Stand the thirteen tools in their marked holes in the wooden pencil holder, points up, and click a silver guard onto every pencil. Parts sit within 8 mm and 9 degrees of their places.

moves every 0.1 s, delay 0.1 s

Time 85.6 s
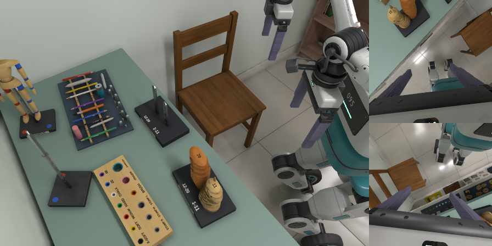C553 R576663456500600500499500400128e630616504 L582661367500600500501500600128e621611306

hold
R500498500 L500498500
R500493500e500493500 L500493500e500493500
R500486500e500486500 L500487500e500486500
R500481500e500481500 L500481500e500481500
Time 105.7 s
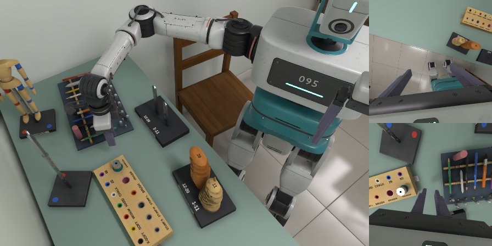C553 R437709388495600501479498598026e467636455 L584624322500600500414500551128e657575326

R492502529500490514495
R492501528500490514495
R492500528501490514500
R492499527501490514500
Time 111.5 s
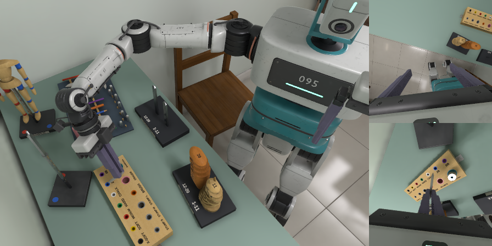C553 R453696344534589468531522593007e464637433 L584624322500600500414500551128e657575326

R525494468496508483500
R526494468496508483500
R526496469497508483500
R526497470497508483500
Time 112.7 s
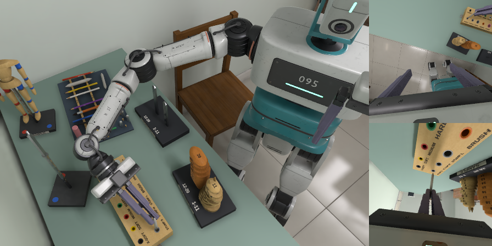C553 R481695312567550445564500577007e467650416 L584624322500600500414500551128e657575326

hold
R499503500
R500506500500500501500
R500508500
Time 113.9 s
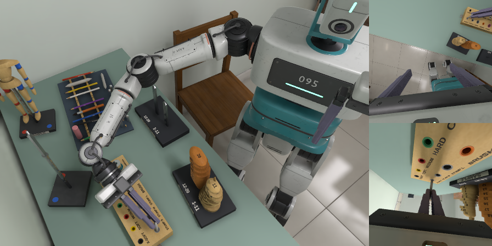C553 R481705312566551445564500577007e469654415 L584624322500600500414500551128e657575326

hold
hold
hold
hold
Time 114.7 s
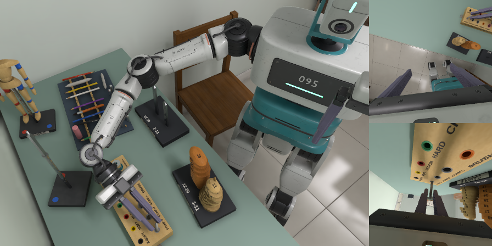C553 R481706312566551445564500577017e469654414 L584624322500600500414500551128e657575326

R495494504
R489488511501499501500
R486485524501497506500
R486486535502495510500
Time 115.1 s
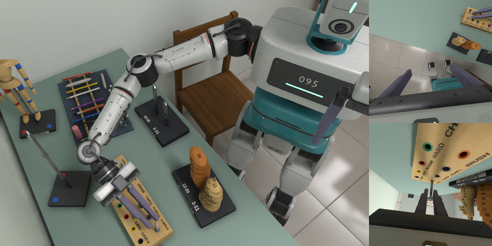C553 R479704314566551445564500577017e468653416 L584624322500600500414500551128e657575326

R486492542502493514500
R488498544503492515500
R488503543503491516500
R486506542503491516500
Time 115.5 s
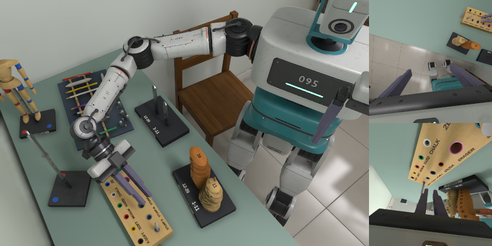C553 R473700331560565453555509583017e465646430 L584624322500600500414500551128e657575326

R484507541503492516500
R483507541503492516500
R481507540504491516500
R480507540504491516500
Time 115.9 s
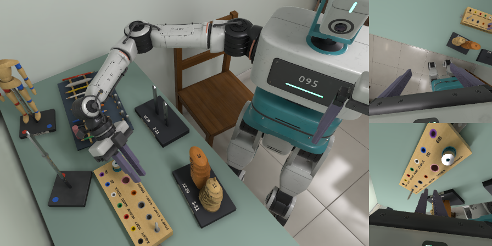C553 R466703349546580462541518589017e465641443 L584624322500600500414500551128e657575326

R478506539503492516500
R477506538503492516500
R475505537503491516500
R474505537503491516500
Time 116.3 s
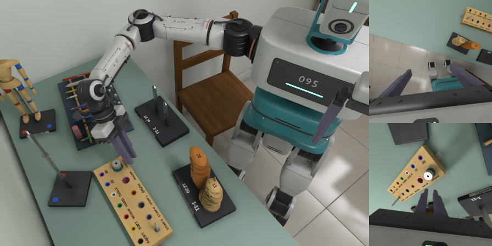C553 R457706366529591471524522595017e467639454 L584624322500600500414500551128e657575326

R473504536503492516500
R473503535504492516500
R473503534504492516500
R472503533503492516500
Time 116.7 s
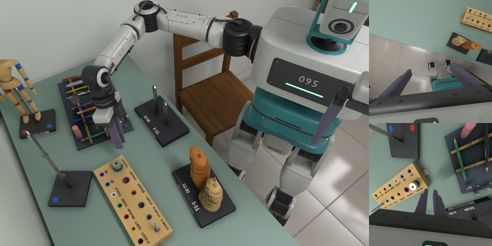C553 R445707382509597478507521598017e471637465 L584624322500600500414500551128e657575326

R471501532503492516500
R471500531503492516500
R471500530503492516500e512498521
R471500529503492516500e513499520
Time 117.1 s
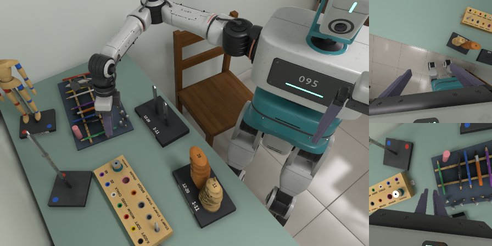C553 R432708396488598482490516598017e476635474 L584624322500600500414500551128e657575326

R471499528503492516500e513500521
R472500527503492516500
R473503525503492516500
R475505523503492515500
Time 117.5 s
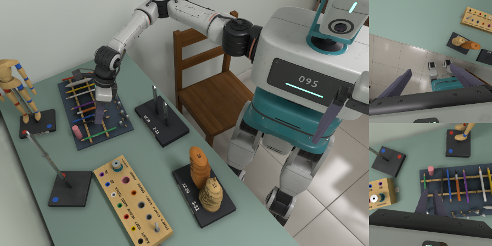C553 R420708409467593484475508596017e482635483 L584624322500600500414500551128e657575326

R482508516502495511500
R490509508501497506500
R496506502500499503500
hold
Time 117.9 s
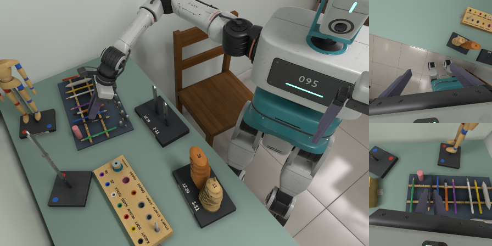C553 R412711416453587483466500594017e485634487 L584624322500600500414500551128e657575326

R500500500
hold
R500501500
R499505500
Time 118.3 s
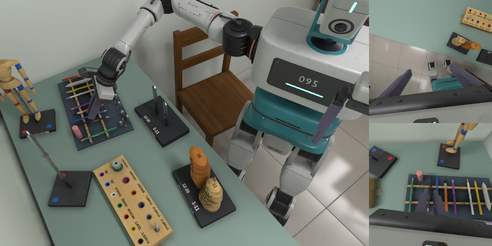C553 R412711416452586483466500594017e486634487 L584624322500600500414500551128e657575326

R498510500
R498514500500500499500
R498515499
R498514499
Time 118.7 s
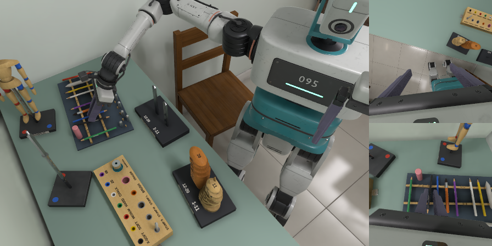C553 R411716416453587483466500594017e484634485 L584624322500600500414500551128e657575326

R498512500
R498508499
R499505499
hold
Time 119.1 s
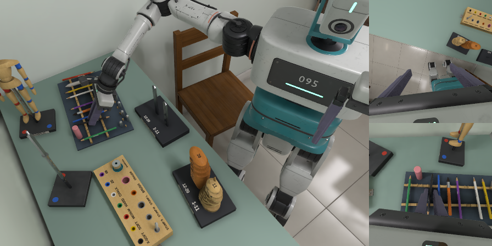C553 R410721415453587483466500594017e483634484 L584624322500600500414500551128e657575326

R500501501
R500500500500500500483
hold
R500500500
hold
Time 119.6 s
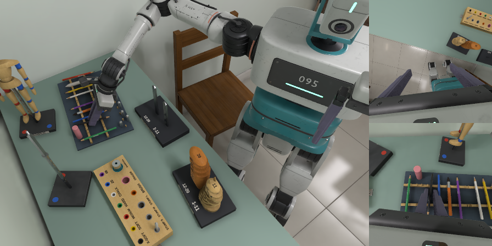C553 R410721415453587483466500594007e483634483 L584624322500600500414500551128e657575326

hold
hold
R500491500
R501481499
R503470494498502499500
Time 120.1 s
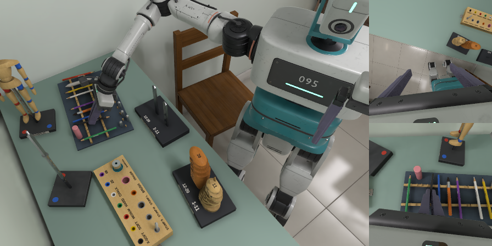C553 R410720415453587483466500594006e483634484 L584624322500600500414500551128e657575326

R506464486496504497500
R510467474493507494500
R515475464491509491500
R517482459490511490500
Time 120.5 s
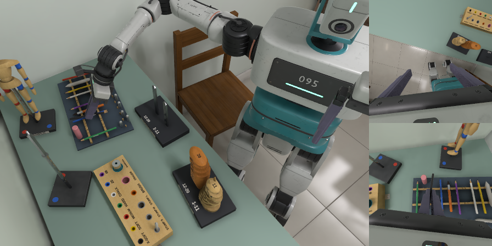C553 R413706409456588480472507596006e483634484 L584624322500600500414500551128e657575326

R517486459490511489500
R518489460490510489500
R519491460490510489500
R519493460490509488500
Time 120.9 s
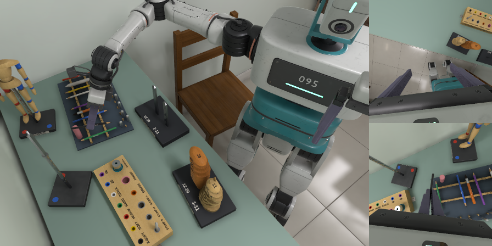C553 R420699392467590473490525596006e477635476 L584624322500600500414500551128e657575326

R518494461490509487500
R519495461491509487500
R520495462491509487500
R520495462491508486500
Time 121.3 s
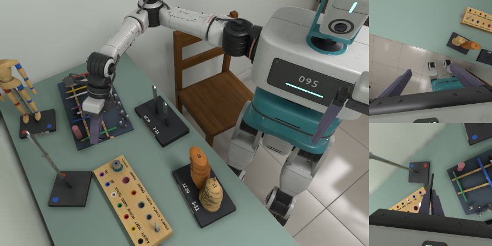C553 R429696374479591464510538592006e472636467 L584624322500600500414500551128e657575326

R520496463492508486500
R520497463493508486500e492499479 Le500500500
R520497463492507485500
R520496464492507485500
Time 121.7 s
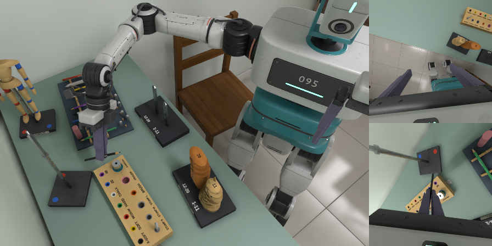C553 R438695358494589455530544584006e468637458 L584624322500600500414500551128e657575326

R520498465494507484500
R520498465494506484500
R520498466494506484500
R520498467494506484500
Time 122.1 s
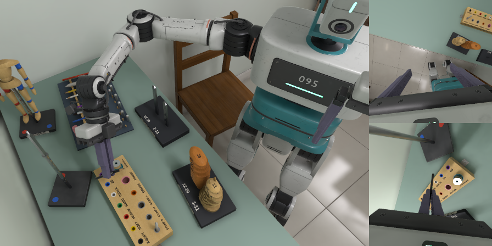C553 R446693342510584447549543576006e466638449 L584624322500600500414500551128e657575326

R520498468495506484500
R519498468495505484500
R519499468496505483500
R519499469496505483500
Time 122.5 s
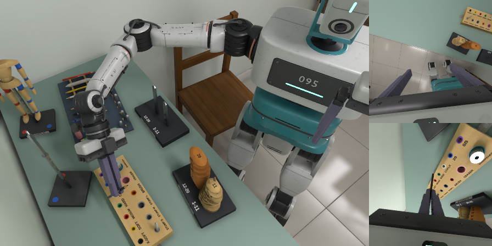C553 R455693328524575439565534568006e465640440 L584624322500600500414500551128e657575326

R519500470496504483500
R518501471496504483500e501509477
R518502471497504482500
R517505472497503482500
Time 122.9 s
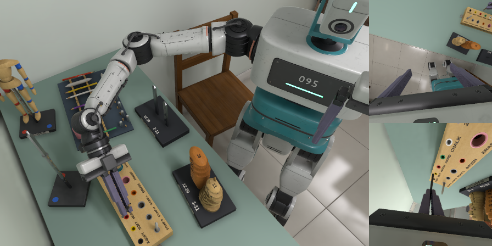C553 R463693314539563433576519562006e465644429 L584624322500600500414500551128e657575326

R516508474497503484500
R510509481498502489500
R506509490499501494500
R502506496500501497500
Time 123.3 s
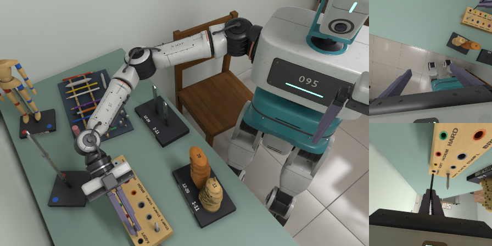C553 R470696304549551429581502558006e467651419 L584624322500600500414500551128e657575326

hold
hold
hold
R501502500498500499500
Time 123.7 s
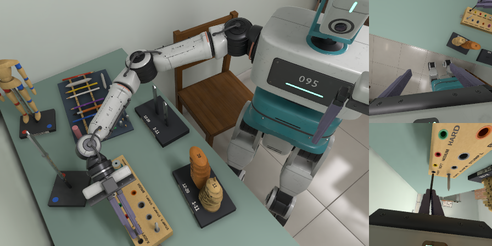C553 R470697303550549429582500558006e467652418 L584624322500600500414500551128e657575326

R502504500496500498500
R501507500497500498500
R500508500
R501511500
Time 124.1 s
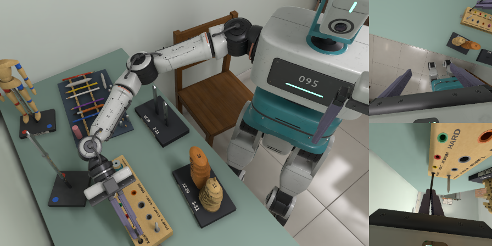C553 R471699303551545427582500558006e468655419 L584624322500600500414500551128e657575326

R500512500
R500513500
R500514500
R500512500
